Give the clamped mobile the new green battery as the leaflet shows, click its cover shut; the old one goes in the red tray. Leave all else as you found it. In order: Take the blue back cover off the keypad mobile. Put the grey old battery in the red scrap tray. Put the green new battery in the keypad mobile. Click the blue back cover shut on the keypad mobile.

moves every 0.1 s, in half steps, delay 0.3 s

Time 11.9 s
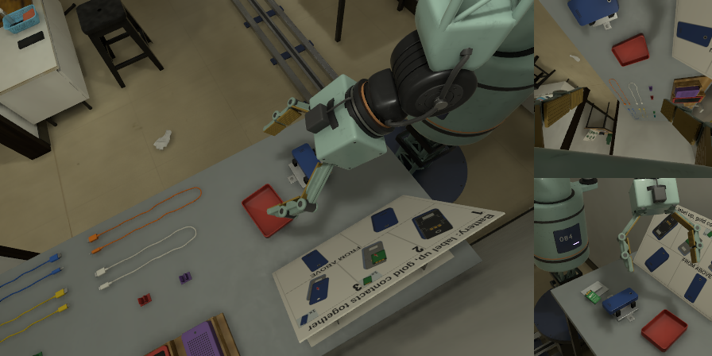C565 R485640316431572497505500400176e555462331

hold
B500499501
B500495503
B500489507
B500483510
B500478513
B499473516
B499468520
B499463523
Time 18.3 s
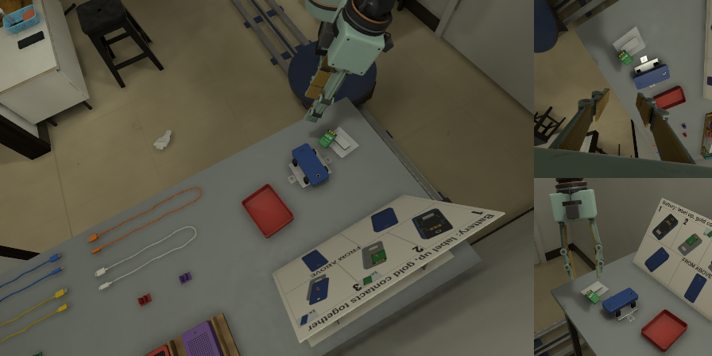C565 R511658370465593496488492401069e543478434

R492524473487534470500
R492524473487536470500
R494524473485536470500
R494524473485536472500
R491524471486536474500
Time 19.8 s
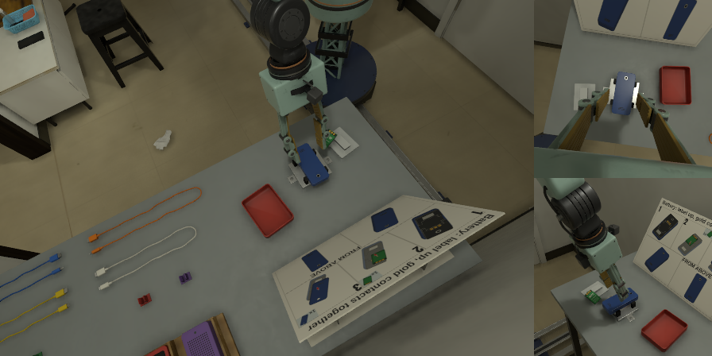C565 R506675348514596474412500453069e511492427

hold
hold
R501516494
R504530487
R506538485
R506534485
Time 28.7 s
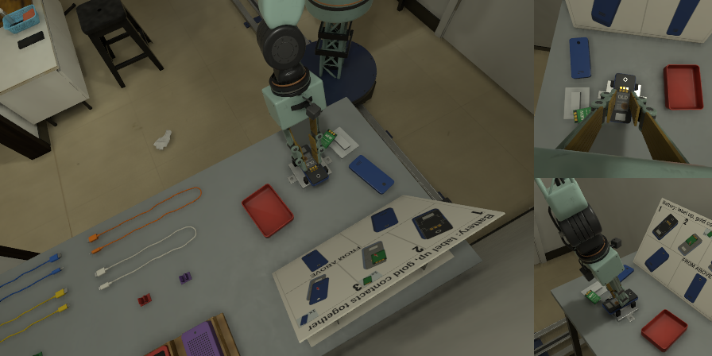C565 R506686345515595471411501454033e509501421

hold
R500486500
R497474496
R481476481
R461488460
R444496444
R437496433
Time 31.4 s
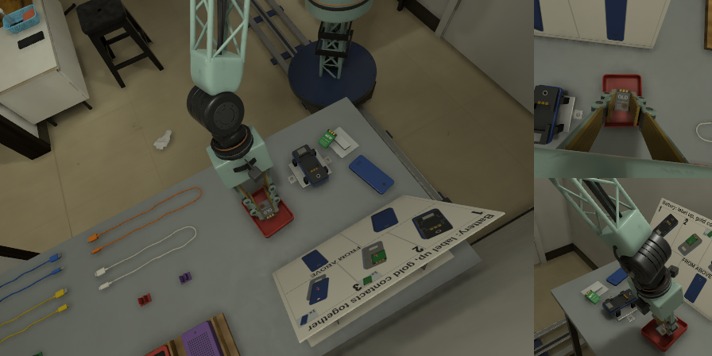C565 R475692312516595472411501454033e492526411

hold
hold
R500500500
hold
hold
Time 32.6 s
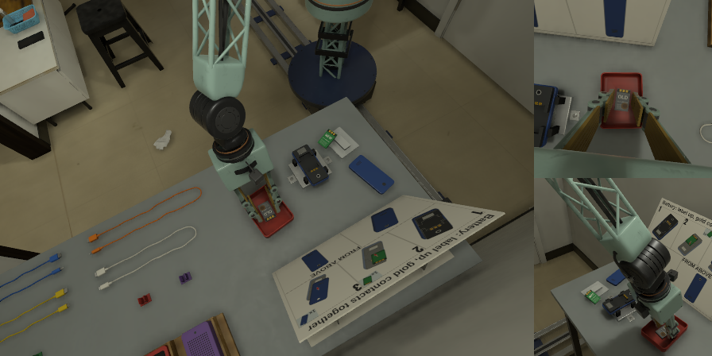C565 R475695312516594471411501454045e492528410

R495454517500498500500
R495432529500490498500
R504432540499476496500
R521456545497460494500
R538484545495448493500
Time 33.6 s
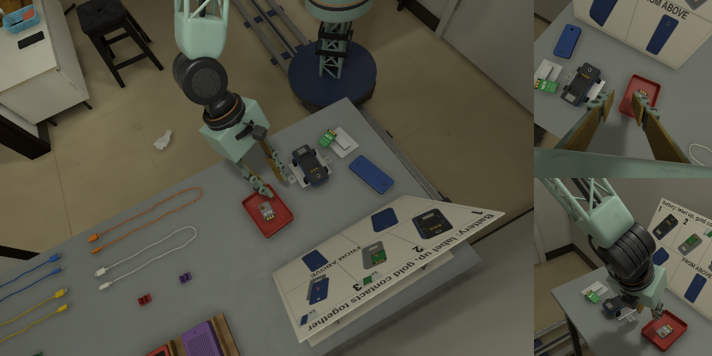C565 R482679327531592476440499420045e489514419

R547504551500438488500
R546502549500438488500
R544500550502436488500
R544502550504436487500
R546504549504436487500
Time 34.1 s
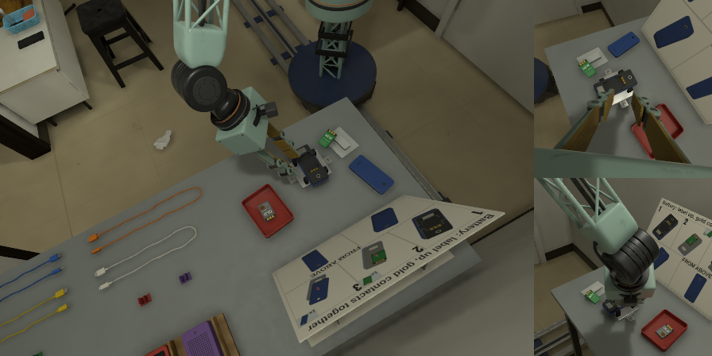C565 R495679341547588496495498400045e488517418

R547504551506438487500
R547508551506440489500
R546522549505448491500
R543530544505462493500
R531528529504480497500
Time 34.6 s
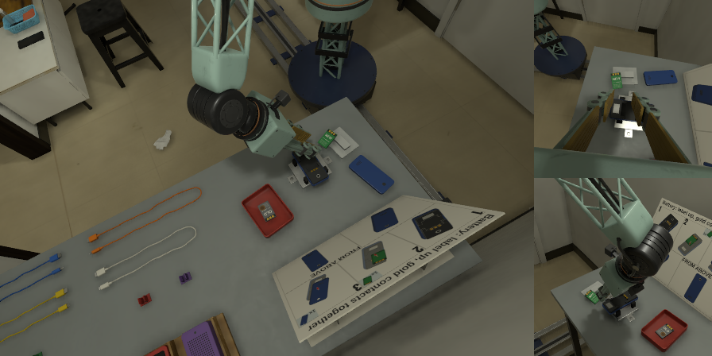C565 R507679355549583525551496414045e494524411

R517524516
R509514509
R505508503
hold
R500502500
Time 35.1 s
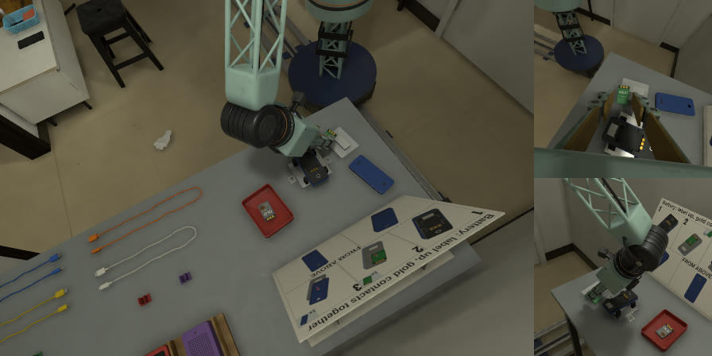C565 R515686363545581538569495428045e502529406

hold
R500500500
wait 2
R507510505500500498500
R514522510
R516528512
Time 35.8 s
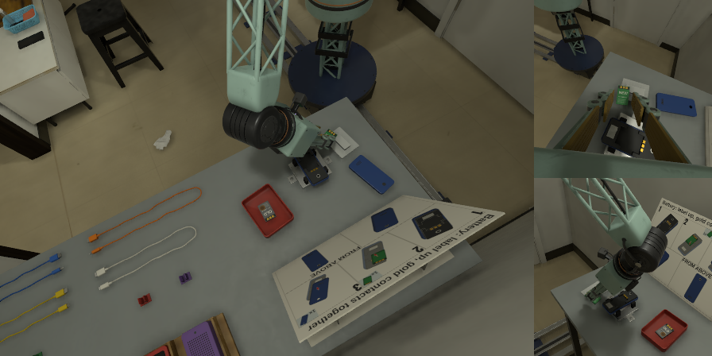C565 R516687363545581538569495428045e502530406

R514524510
R509518509
R507512507
R505506505
R502504502
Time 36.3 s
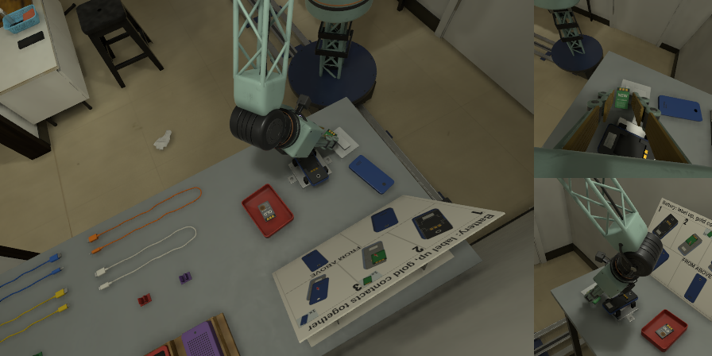C565 R519692366546580538569495428045e503532405

hold
R500502500
hold
hold
R500500500500500500478
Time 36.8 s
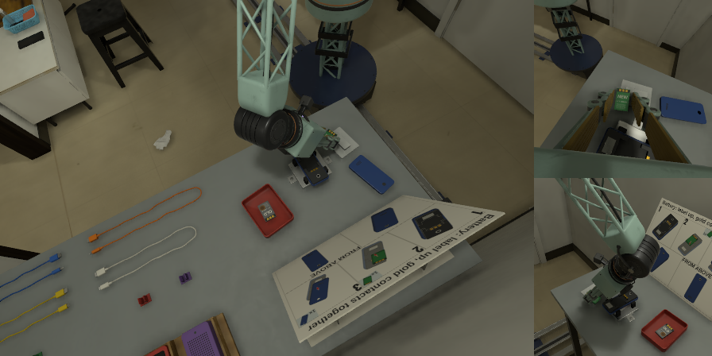C565 R520694366546581538569495428045e503533404

hold
hold
hold
hold
hold
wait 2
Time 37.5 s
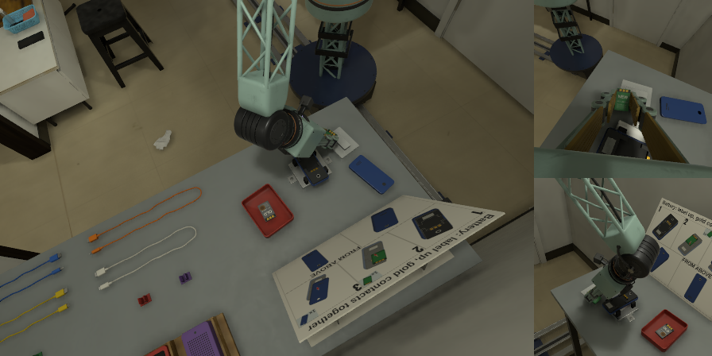C565 R520694367546581538569495428033e503533404

R491484493
R481466485
R470446475500502500500
R464438467500510500500
R466446467501530504500
R477466469499550508500
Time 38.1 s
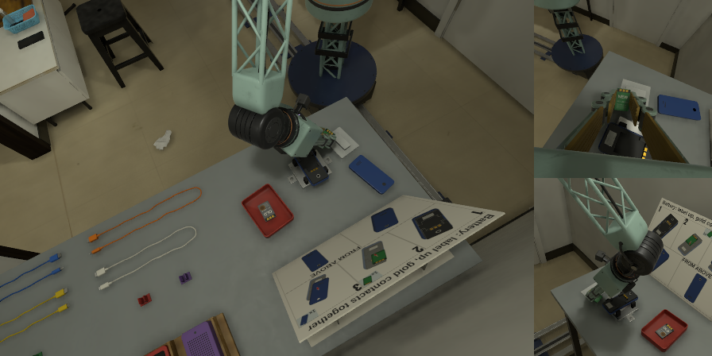C565 R517689364546581538569495428033e502531405

R484482474498560511500
R491490479498562511500
R493496483498562511500
R494500485498560512500
R495498485500560512500
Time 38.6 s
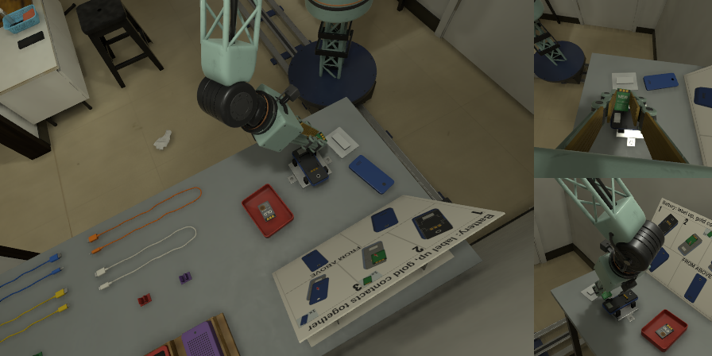C565 R510678356551584519536499407033e496521412

R495498485502560512500
R494498485502560512500
R495500485504560512500
R495500485506560511500
R495500485508558511500
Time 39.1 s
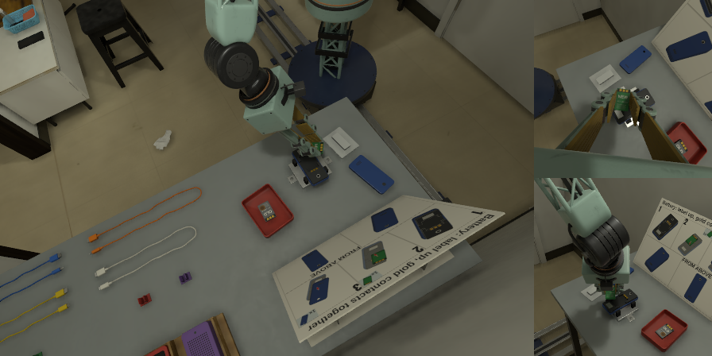C565 R509678351545589491479501402033e496507421

R494500487508558511500
R494502485508558511500
R496504486508554509500
R498508488507544507500
R499516492505528505500
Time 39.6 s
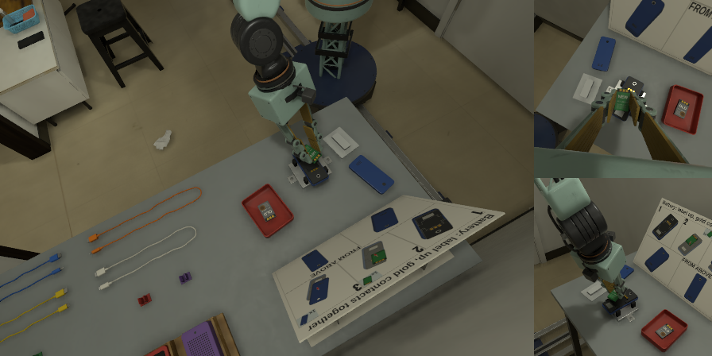C565 R507678347527593476429503430033e503498424

R499520496503514504500
R500516498
R500508500
hold
R500502500
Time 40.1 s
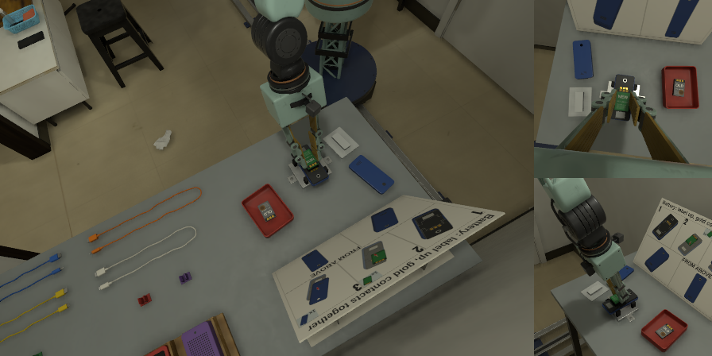C565 R506682345516595474411502454033e510498422

hold
hold
R500506500
R500512500
R500514500
R500512500
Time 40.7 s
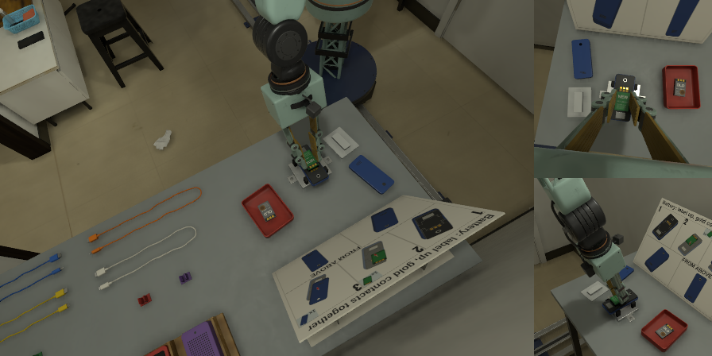C565 R506683345515595474411502454033e510499422

R500510500
R500510500
hold
hold
R500500500
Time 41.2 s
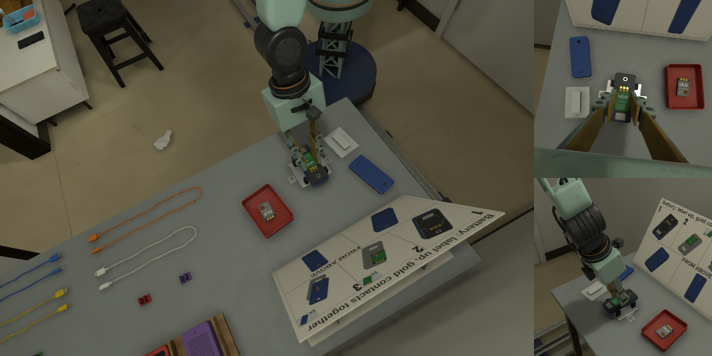C565 R506686345515595474411502454033e509501420

hold
hold
hold
R500500500500500500533
hold
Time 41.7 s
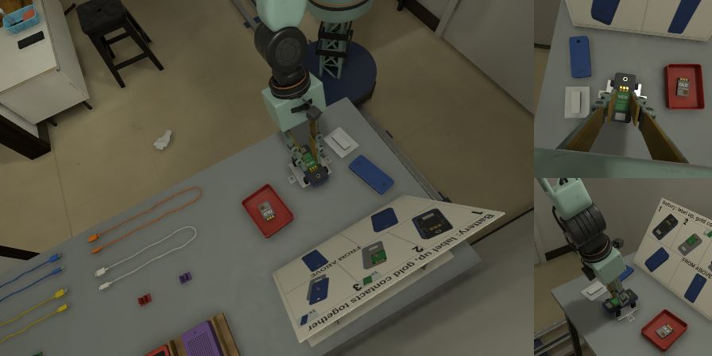C565 R506686345515595474411502454033e509501420

hold
hold
hold
hold
R500494502
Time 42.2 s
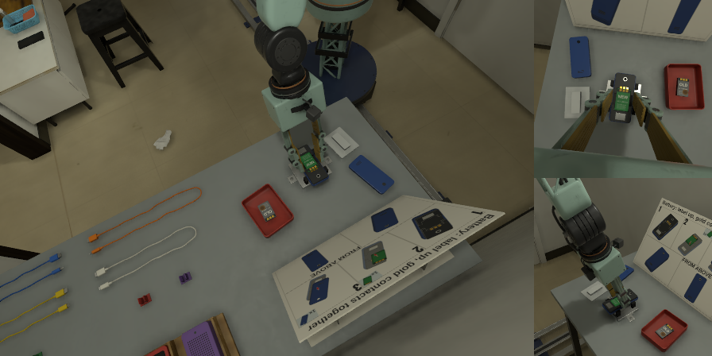C565 R506686345515595474411502454059e509501420

R497478509
R511466508500496500500
R551474500500490500500
R588488490500486502500
R605498485500484502500
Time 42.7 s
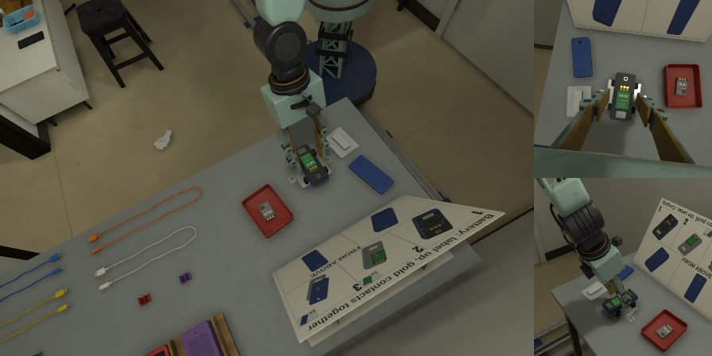C565 R506683346516595473411502454066e509499421

R605498485500482500500
R605500485500482500500
R599504486500482500500
R587514484498484498500
R564524484498490498500
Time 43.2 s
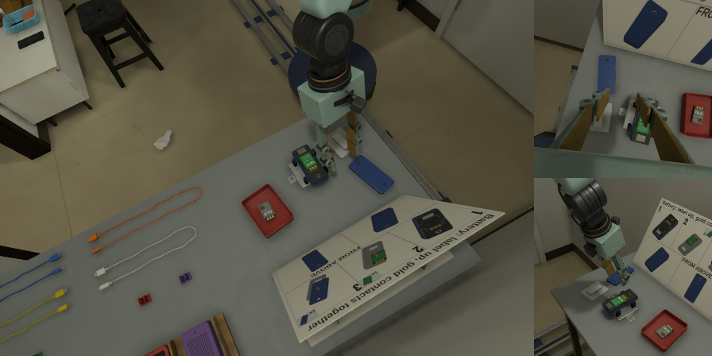C565 R531680343518595476419500441066e524496420

R535526488500496498500
R511520494
R499514496
R499508496
hold
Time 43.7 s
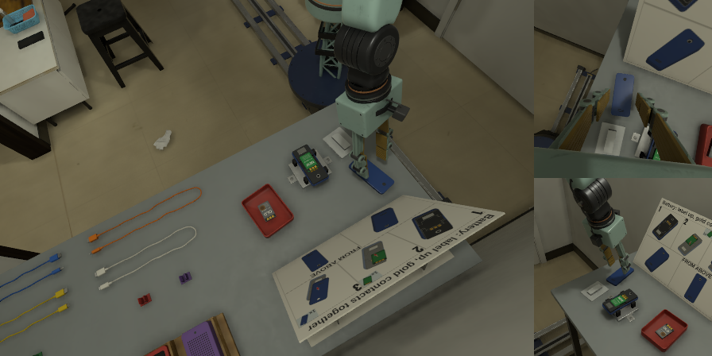C565 R549685340519596478425499434066e537500415

R500500500
hold
hold
R504512497500498500503
R507526493
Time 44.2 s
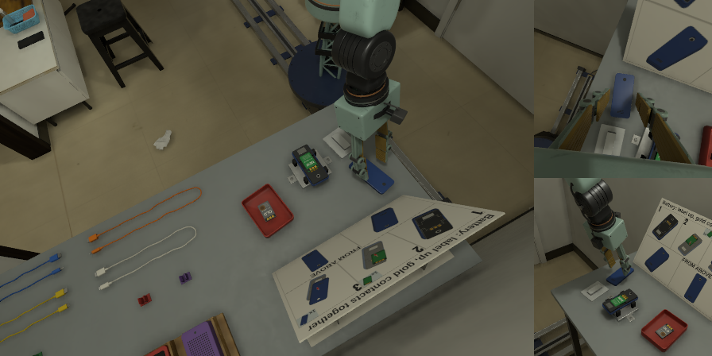C565 R549687339520595477425500434066e536502414

R507532491
R505528493
R505520495
R503514495
R502508498
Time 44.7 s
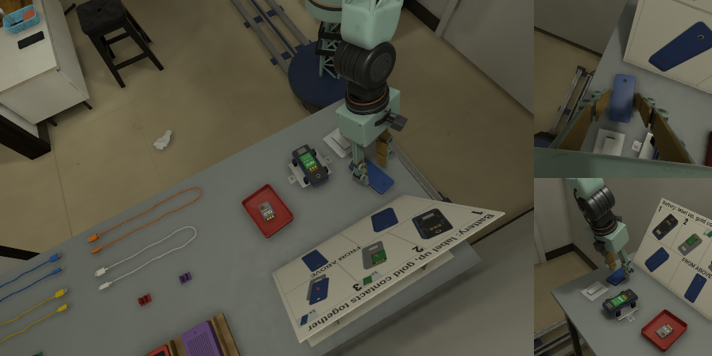C565 R550692338520595478426500433069e537506412

R502506498
hold
hold
hold
R500500500500500500476
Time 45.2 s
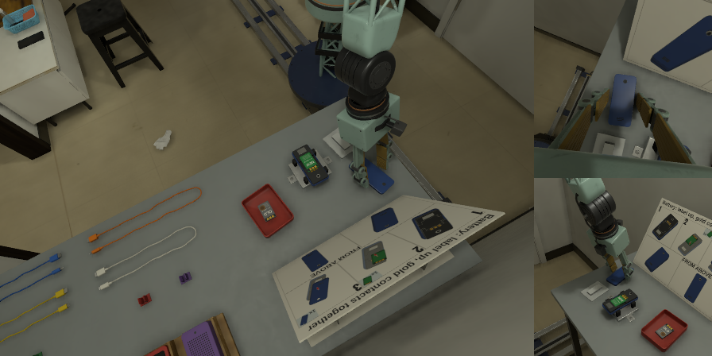C565 R551696337520595478426500433069e537509409

hold
hold
hold
hold
hold
hold
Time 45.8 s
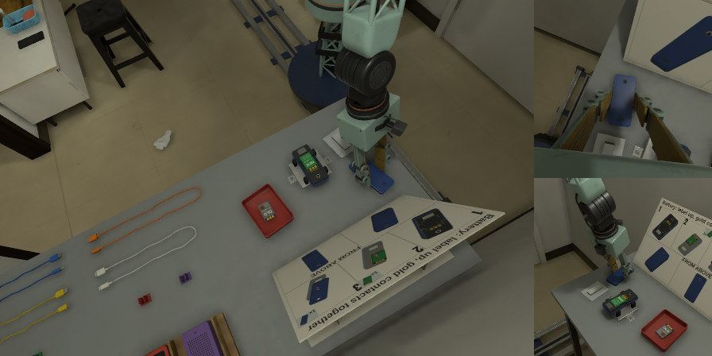C565 R551695337520595477426500433055e537509409

hold
R500482500
R498462500
R488442504500502500500
R474436504500506500500
R445452511502510500500
R417476513502512500500
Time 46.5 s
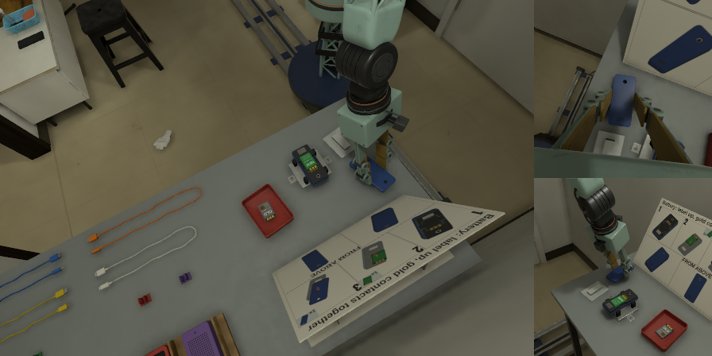C565 R550690337520595477425499434055e537506411

R405494511502514498500
R405500513502516500500
R405502513500516502500
R407502515500516502500
R419502513500514502500
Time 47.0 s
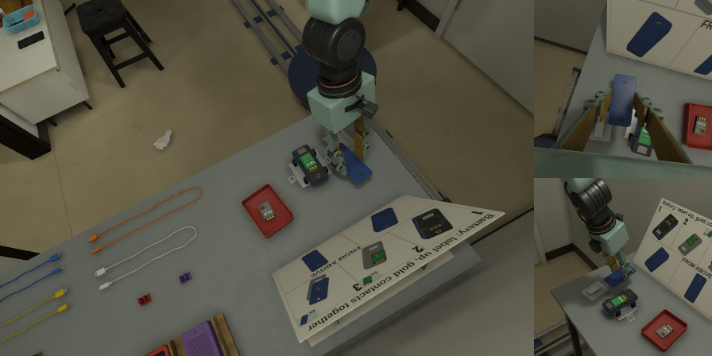C565 R531681340519595475418501442055e527498419

R437504510500510502500
R459504509501508504500
R475506506
R490506502
R498506500
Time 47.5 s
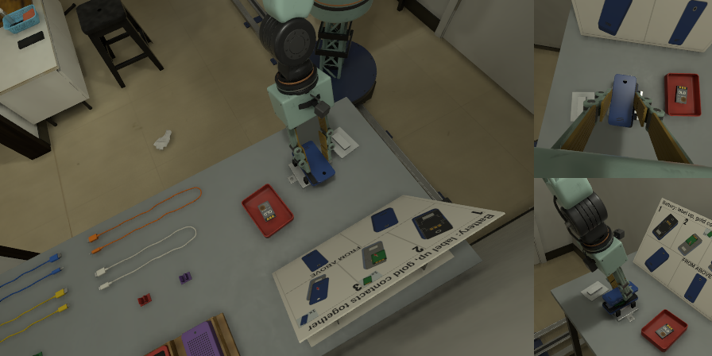C565 R509681343516595473412501452055e512498422

R502504500
hold
R500500500
hold
hold
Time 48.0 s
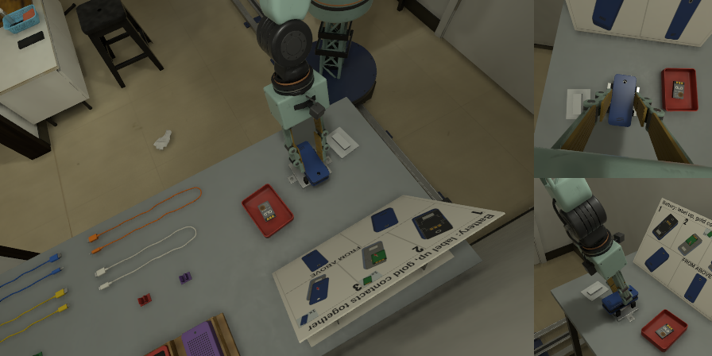C565 R507683344514595473411500454055e511499421

hold
R500508500
R500516500
R500518500
R500514500
R500514500
R500516500
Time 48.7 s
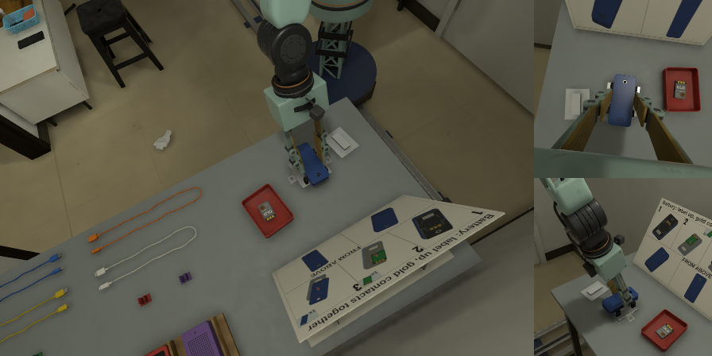C565 R507685344514595473411500453055e511500421

R500522500
R500526500
R500526500
R502524500
R500516500
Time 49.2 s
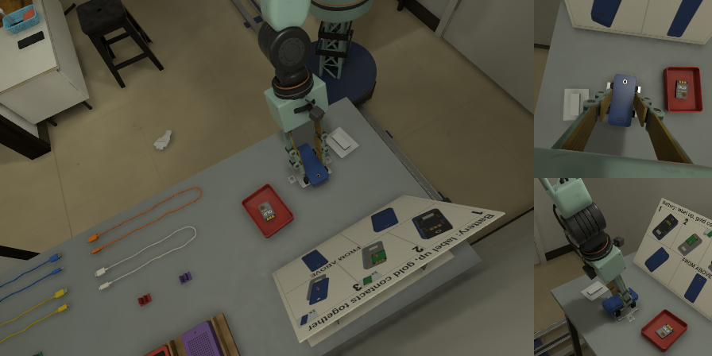C565 R507686344514595473411500453055e510501420

R500506500
R500504500
hold
hold
R500504500502500500517
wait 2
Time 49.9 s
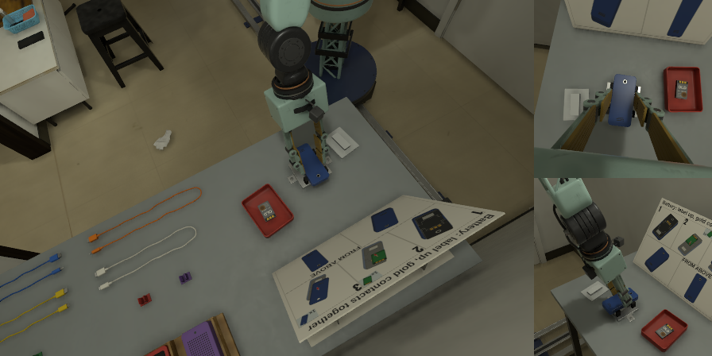C565 R507686344514595473411500453055e510501420

hold
R498488502
R495472509
R492446515
R489424522
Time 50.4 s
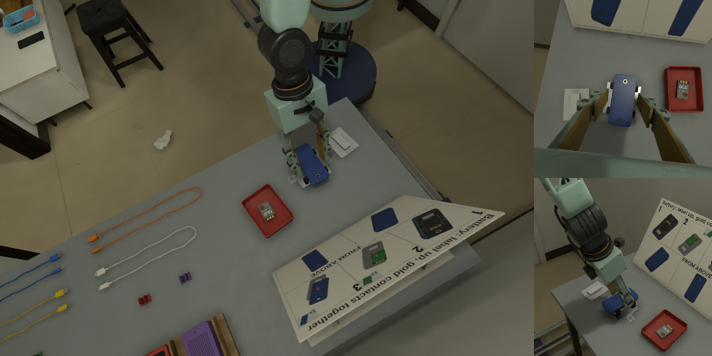C565 R507686344514595473412500453072e510502420

R488414524
R488418524
R491438520502500500500
R492460511
R495480505
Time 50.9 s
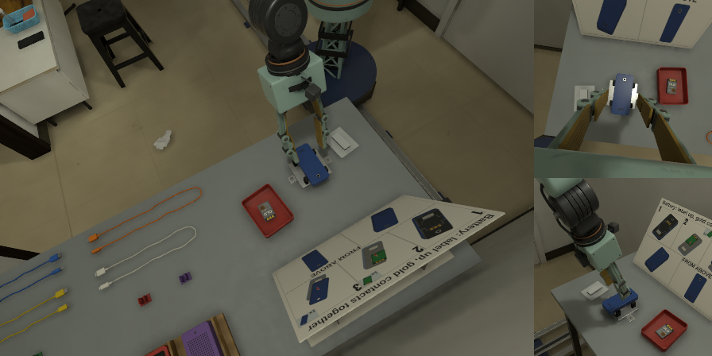C565 R505670348514595472411500454072e511489430

hold
hold
hold
hold
hold
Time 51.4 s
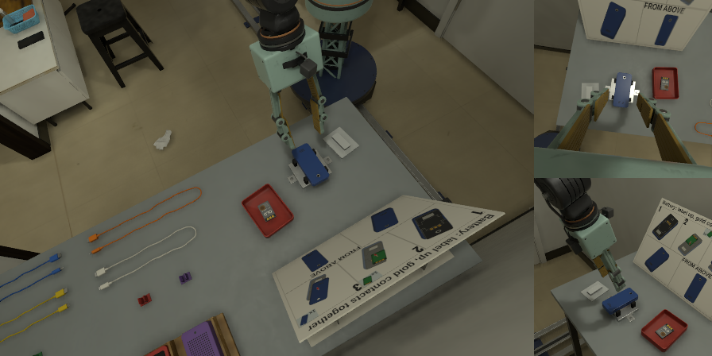C565 R503660351514595473411500454072e512481437

hold
hold
hold
hold
hold
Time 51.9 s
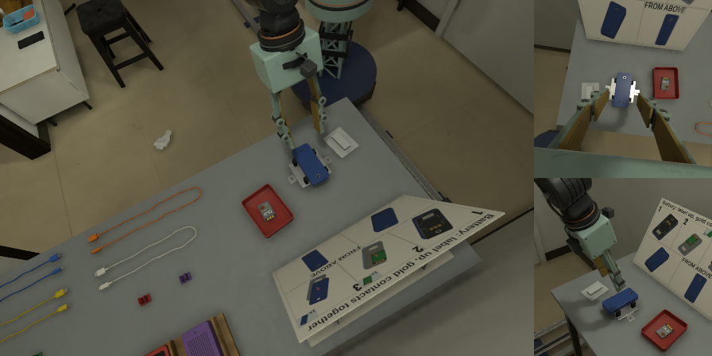C565 R503660351514595473411500454072e511481436

hold
hold
hold
hold
hold
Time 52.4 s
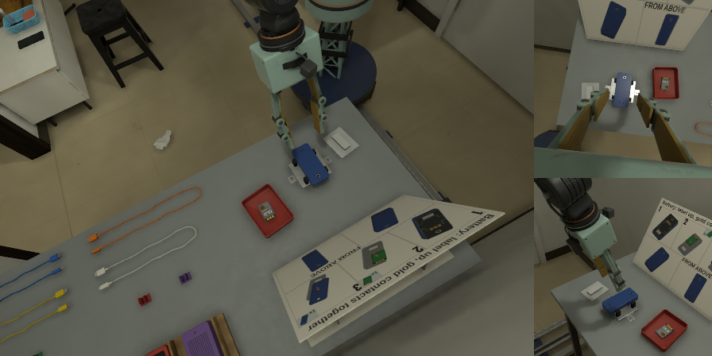C565 R503660351514595473411500454072e512481436

done
